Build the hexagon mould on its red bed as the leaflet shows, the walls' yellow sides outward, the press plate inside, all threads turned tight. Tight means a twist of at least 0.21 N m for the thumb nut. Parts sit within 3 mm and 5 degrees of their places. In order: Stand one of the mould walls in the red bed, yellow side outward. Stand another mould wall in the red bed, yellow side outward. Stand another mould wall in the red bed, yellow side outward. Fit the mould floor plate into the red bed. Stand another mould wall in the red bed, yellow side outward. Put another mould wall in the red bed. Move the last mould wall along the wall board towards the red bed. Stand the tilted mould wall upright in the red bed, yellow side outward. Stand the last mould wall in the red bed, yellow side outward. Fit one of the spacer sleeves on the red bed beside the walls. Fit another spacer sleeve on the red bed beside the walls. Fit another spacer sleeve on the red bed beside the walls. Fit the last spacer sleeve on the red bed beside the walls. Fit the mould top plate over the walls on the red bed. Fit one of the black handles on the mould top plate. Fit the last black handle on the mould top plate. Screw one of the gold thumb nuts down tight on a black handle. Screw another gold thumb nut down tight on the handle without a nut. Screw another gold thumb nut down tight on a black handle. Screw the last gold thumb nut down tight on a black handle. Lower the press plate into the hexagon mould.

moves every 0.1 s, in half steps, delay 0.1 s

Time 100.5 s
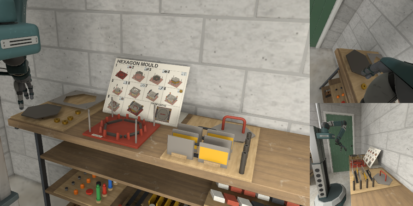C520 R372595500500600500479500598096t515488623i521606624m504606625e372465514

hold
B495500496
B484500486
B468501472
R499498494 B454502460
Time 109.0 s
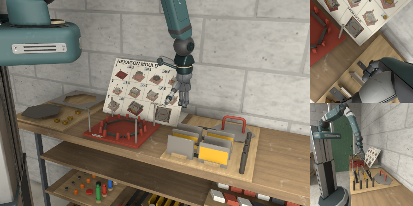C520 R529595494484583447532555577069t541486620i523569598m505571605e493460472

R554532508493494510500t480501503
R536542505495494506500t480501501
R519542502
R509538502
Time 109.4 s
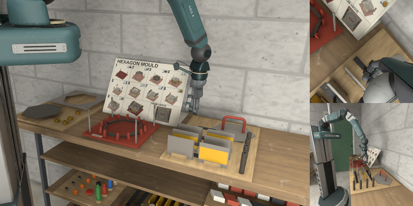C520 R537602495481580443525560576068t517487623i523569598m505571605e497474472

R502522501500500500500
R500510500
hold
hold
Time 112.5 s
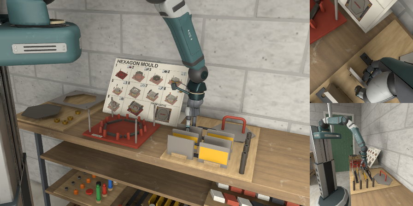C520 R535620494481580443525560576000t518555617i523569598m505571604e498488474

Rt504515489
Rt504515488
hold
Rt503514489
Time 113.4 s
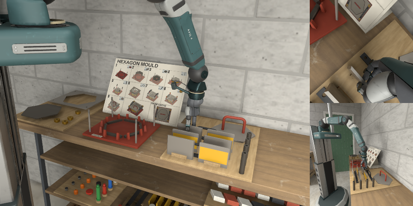C520 R535618494481580443525560576000t520558615i523571598m505574605e498486473

R500448500
R500432500
R502420501
R502422501
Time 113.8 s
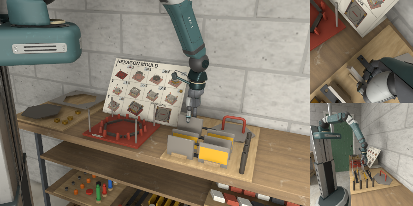C520 R535605494481580443525560576000t520558615i523571598m505574605e497475473

R500430500
R498448499
R500464500
R500480500
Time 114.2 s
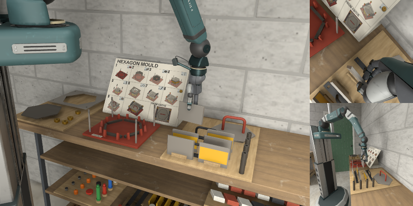C520 R535594494481580443525560576000t520558615i523571598m505574605e496465472

hold
hold
hold
R496484505
R490470510
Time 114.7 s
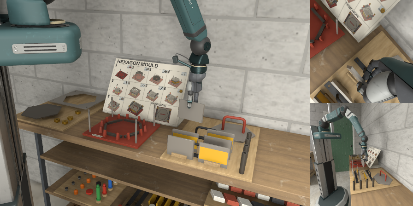C520 R535593494481580443525560576000t520558615i523571598m505574605e495464472

R470466523
R451472535
R430482552
R417492563500498500500
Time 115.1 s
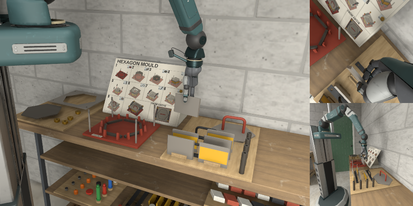C520 R527588500481580443525560576000t520558615i523571598m505574605e490458476

R409498567
R408498568
R408498568
R408498568
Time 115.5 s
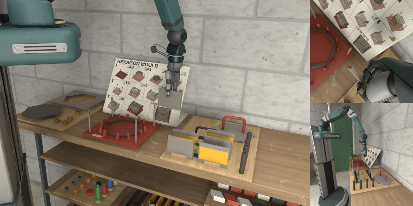C520 R509587514481580443524560576000t520559615i523571598m505574605e479455485

R408498568
R409498567
R409498567501498498500
R410500565
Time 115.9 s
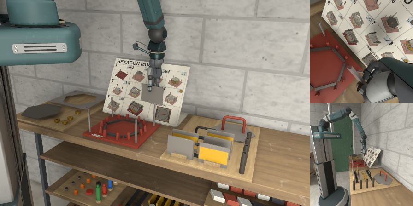C520 R490587528481580442524561576000t520559615i523571598m505574605e468455494

R421506558
R434516548500500500500
R453528535
R473540522
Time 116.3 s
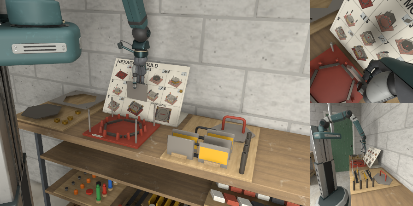C520 R475590539482580442523561576000t520559615i523571598m505574605e460460500

R487548510
R495550504
R499544502
R500534500
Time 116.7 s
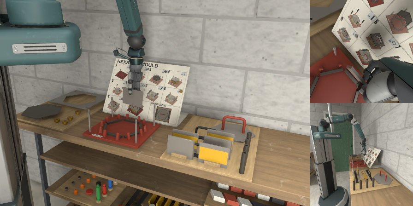C520 R472600541482579442524561576000t520559615i523571598m505574605e459468503

R501518498
hold
hold
R500498500
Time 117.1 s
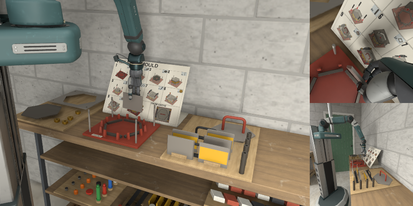C520 R472604541482580442524560576000t520559615i523571598m505574605e460471503

R500500500
R499512502
R496526505
R498536506
R498536506501498498500
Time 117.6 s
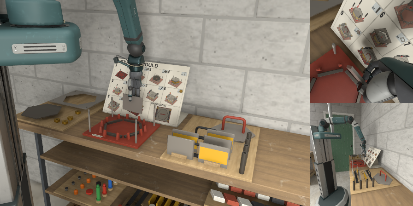C520 R472607542482580442524561576000t520559615i523571598m505574605e459475504

R500536503
R500534500
R501530498
R500524500
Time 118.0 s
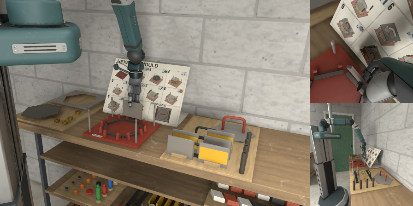C520 R472615542483580442523560576000t520559615i523571598m505574605e460482505

R498518499
R498514499
R500508497
hold
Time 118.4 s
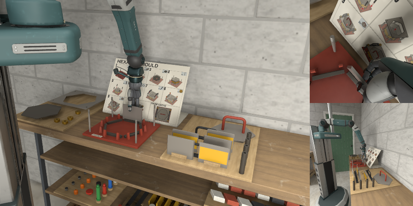C520 R472619542483580442523560576000t520559614i523571598m505573604e460485506

hold
R500500500500500500500
Rt497489506i500499500m500499500
Rt497485507
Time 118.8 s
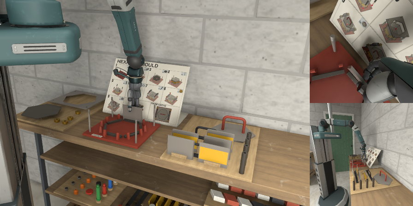C520 R472619542483580443523560577000t520558615i523571598m505573604e460485506

Rt497483508
R500502500t498488504i500501500m500501500
Rt500496500
Rt500500499
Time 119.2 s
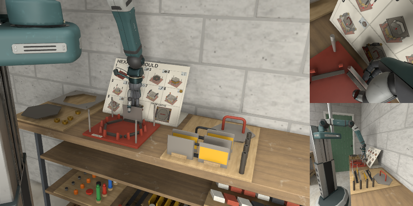C520 R472619542483580443523560577016t517541622i523571598m505573604e460485506

Rt500499500
hold
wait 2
R501484498
R501464498
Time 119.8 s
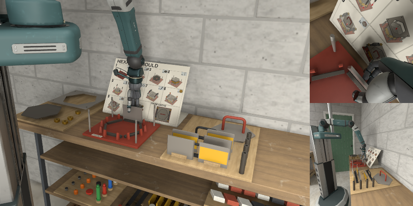C520 R472619542483580442523560577017t517540622i523571598m505573604e460484505

R503442500t499498501
R505428496t499497502
R516422489t499496502
R531424479
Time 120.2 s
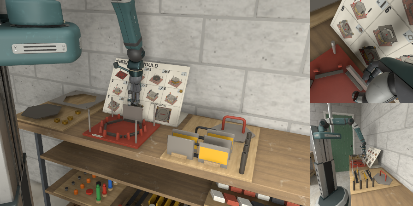C520 R473607542483580443523560577019t516538623i523571598m505574604e460472503

R554442465
R572462454
R588482444
R596494440499502502500
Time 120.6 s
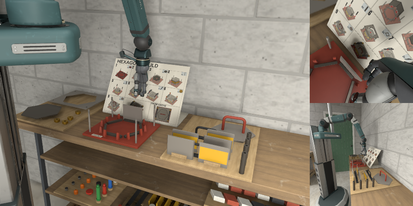C520 R484597534483580443523560577021t516536624i523571598m505574604e468463497

R598500436
R598500436
R598500436500500500500
R598500436t500499500
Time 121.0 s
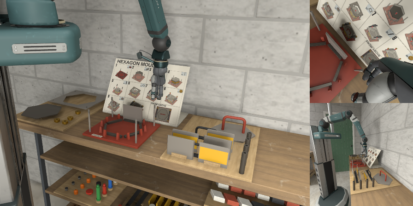C520 R504596521482580442524560576021t516536624i523571598m505574604e480464489

R598500436
R600500438
R600500438
R598500436500502500500
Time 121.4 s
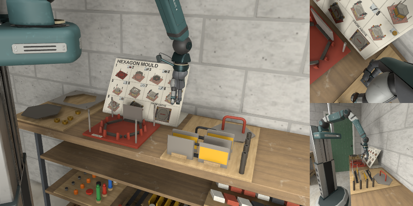C520 R525596508482580442524560576022t515535624i523571598m505574604e491468479

R597500438
R597500438
R599500439
R596502440
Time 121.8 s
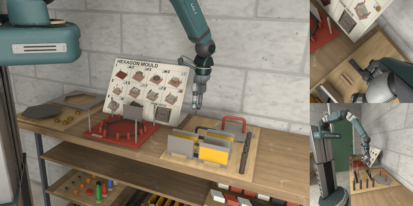C520 R545596495481580443525560576022t515535624i523571598m505574604e500475469

R583512447
R565522457
R545534471
R530542480
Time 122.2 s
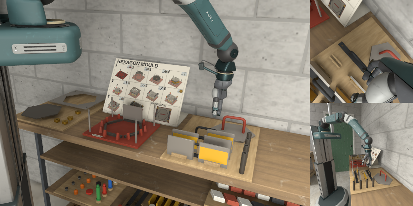C520 R561599485481580443525561576022t515535624i523571598m505574604e505487462

R517542490
R508536496
R503522500
hold
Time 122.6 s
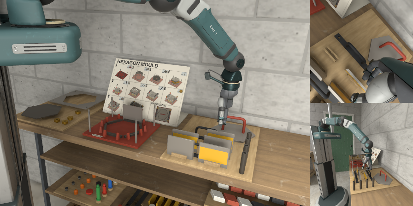C520 R564607483481580443525561576022t515535624i523571598m505574604e505496461

hold
hold
R501510498
R501522498500502500500
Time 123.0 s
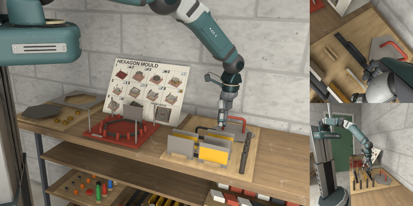C520 R564608483481580443525560576022t515535624i523571598m505574604e505497461

R500534497
R501540498
R501542498
R500536497
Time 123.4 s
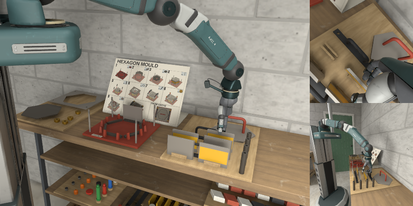C520 R564616483480580443525561576022t515535624i523571598m505574604e504507460

R498526496
R499518494
R500510497
hold
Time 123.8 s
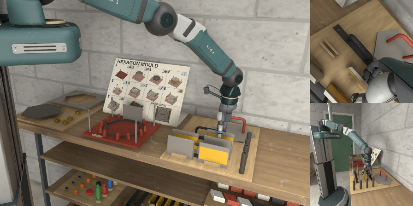C520 R564620482480580443525560576022t515535624i523571598m505574604e503512460

R500500500
hold
Rt500508499
Rt503518493
Rt503518493
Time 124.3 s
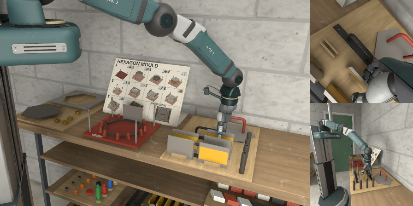C520 R564620482481580443525560576015t516543623i523571598m505574604e503512460

Rt503517492
Rt503516490
Rt504515489
Rt504515488
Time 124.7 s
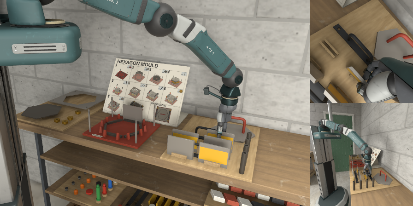C520 R564620482481580443525560576000t519559614i523572598m505574604e503512460

Rt504515488i500499500
hold
Rm500498500
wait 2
R500488500
R500474500
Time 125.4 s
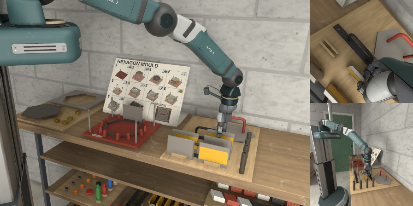C520 R564620482481580443525560576000t520560614i523573597m505575603e503511460

R502458501
R500446500
R500432500
R502422501
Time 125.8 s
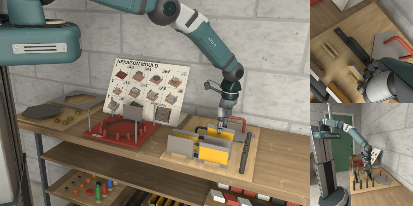C520 R564611482481580443525560576000t521560614i523573597m505575604e505497461

R502422501
R499430502500500500500
R497448500
R500464500
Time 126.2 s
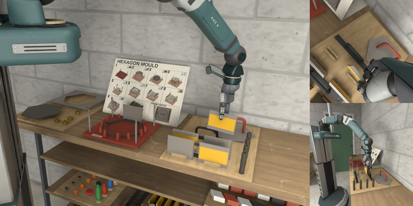C520 R564597482481580443525560576000t521560614i523573597m505575604e505483461

R500482500
hold
R500498500
hold
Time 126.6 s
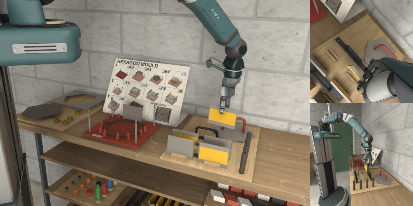C520 R564594482481580443525560576000t521560614i523573597m505575604e505482461

R500496500
R496484502500498500500
R491470506501494498500
R479466514501482498500
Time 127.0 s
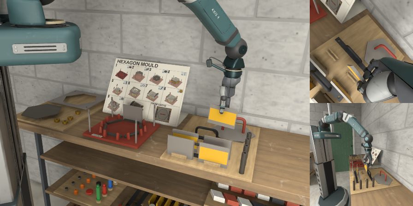C520 R564592482481580443524560576000t521560614i523573597m505575604e505479461

R465470523500472500500
R449482537500458500500
R438492546500448500500
R428496548500442500500
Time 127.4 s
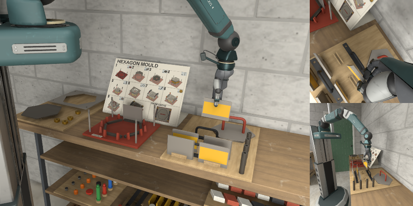C520 R556588488496580440506560580000t521560614i523573597m505575604e500469466

R425496549500440500500
R425498549500438500500
R425498549500438500500
R425498549500438500500
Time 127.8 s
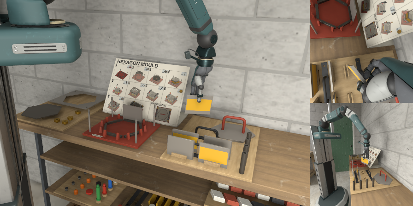C520 R542588498522580444472560575000t521560614i523573597m505575604e493462474

R425498546499438502500
R425498546499438502500
R425498546500440500500
R428498546500440500500
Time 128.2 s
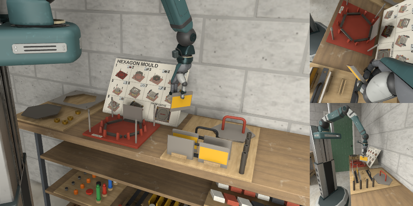C520 R528588509543580458443560555000t521560614i523573597m505575604e484457482

R426498544500438500500
R429496544500438500500
R429498544500438500500
R429498544500438500500
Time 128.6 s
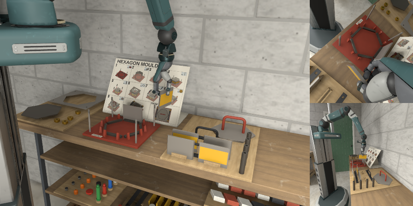C520 R514588519557580481425560526000t521560614i523573597m505575604e475454488

R432498544500440500500
R437500540500446500500
R445506533499452502500
R459520524499462502500
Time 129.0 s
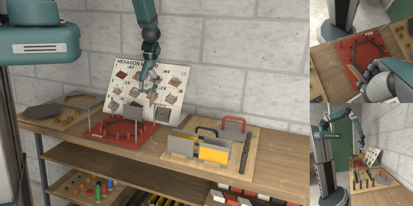C520 R500588528560580505421560494000t521560614i523573597m505575604e467453493

R474532518500474500500
R486536509500488500500
R495532504500496500500
R498518499
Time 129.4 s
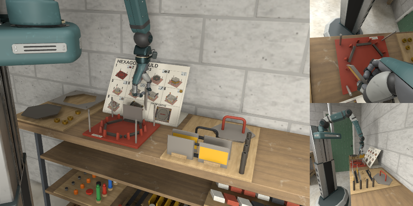C520 R495595532558580514422560481000t521560614i523573597m505575604e466459497

hold
hold
R498498499
hold
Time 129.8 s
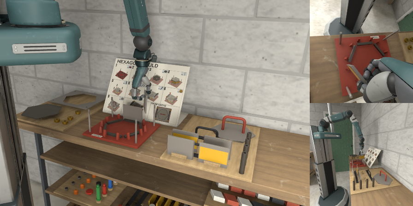C520 R495596532559580515423560481000t521560614i523573597m505575604e466459497

R501506498
R502522497
R502540494499498502500
R500552493
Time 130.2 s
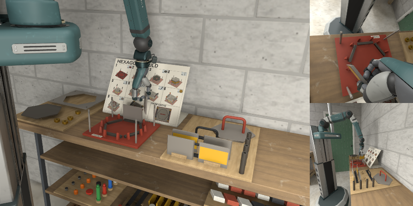C520 R496600532559580515423560481000t521560614i523573597m505575604e467463498

R495550494
R488544493
R485538496
R490536497
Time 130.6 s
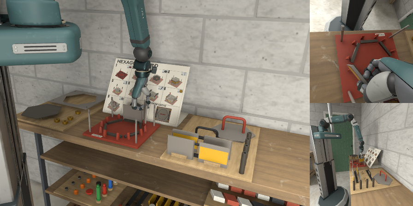C520 R494610531558580515423560480000t521560614i523573597m505575604e467471500

R496534499
R500528500
R498522499
R498518499
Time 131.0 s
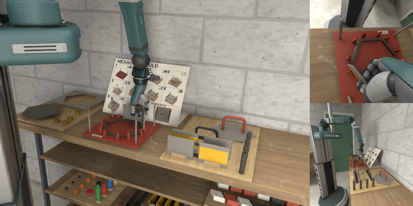C520 R494617531558580515423560480000t521560613i523573597m505575603e467477501

R498514499
R500510500
hold
hold
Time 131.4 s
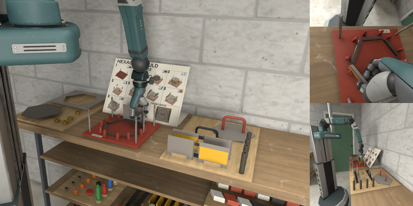C520 R493619531558580515423560480000t521561613i523573597m505575603e467479501

R500498503
R501498506
hold
hold
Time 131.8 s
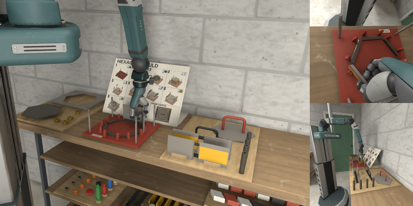C520 R493619531558580515423560480000t521561613i523573597m505575603e467479501

Rt497490506i500499500m500499500
Rt495483509
Rt495483508
R503502502t497486505i499500500m500501500
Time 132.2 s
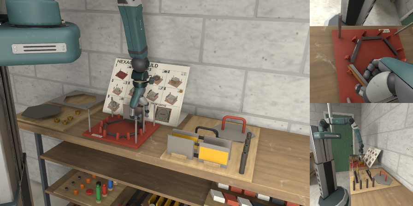C520 R493619531558580515423560480012t517547621i523573597m505575603e467479501

Rt499493501i499500500m500501500
Rt501498500i500500501m500500501
Rt501501499i501500500m500499500
Rt501502499
R503500500
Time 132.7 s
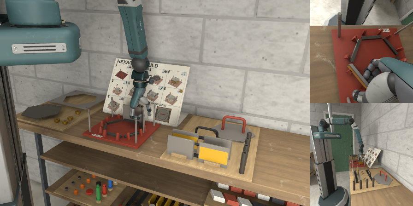C520 R493619532558580515423560480017t517543621i524574597m505575603e467479502

Rt500502499
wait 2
R503484500
R503464500
R503444500
R504430498500502500500
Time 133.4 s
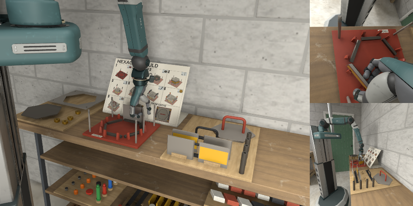C520 R493615532558580515423560480016t517544621i524574597m505576603e467474501

R509422492500508500500t500499501
R516426485500516500500t499496502
R528442473500528500500t498494503
R539462465500538500500t498494502
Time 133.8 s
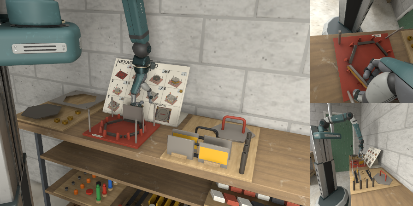C520 R496600529559580511421560486018t517541622i524574597m505575603e467461496

R553482457500548500500t499496502
R561494449500556500500t499497501
R565498444500560500500
R566500442500560500500
